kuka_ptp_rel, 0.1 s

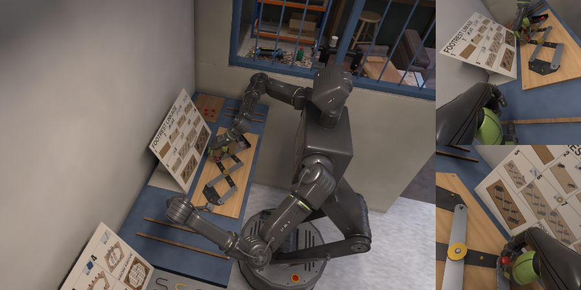R joints 79 37 -96 121 40 -72 75, 437 -57 838, 0 0 -100, 95 31 0, 9, tips 15 35 124, 24 59 125, 6 58 125, -10 43 56, -22 42 51. L joints 43 47 -11 85 -97 100 129, 489 340 920, 0 0 -100, -38 93 0, 18, tips 17 -24 106, 17 -70 108, 6 -43 74, -10 -40 66, -21 -39 60. Torso joints 367. Base. Camera 270 936 1950, 12 -69 -71, -98 -21 4

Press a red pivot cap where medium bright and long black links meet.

R: PTP_REL {A1 -0.15, A2 0.03, A3 -0.07, A4 -0.13, A5 -0.17, A6 0.15, A7 -0.03}
R: GRIP(0.0)
L: GRIP(17.8)
